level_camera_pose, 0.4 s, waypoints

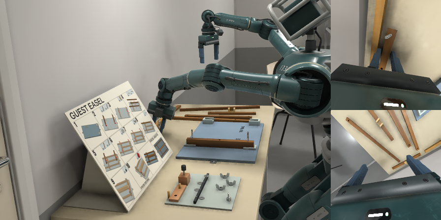R 204 270 1961, 1 100 1, -66 1 -75, 110. L -69 522 1631, -28 96 9, 92 29 -26, 28. Base. Camera 1323, -2 26 97, 100 6 0
R551568740501600501434501425110 L483631658472596509592529474028 B500500500

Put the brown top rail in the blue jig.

L484631657475596509592527470024
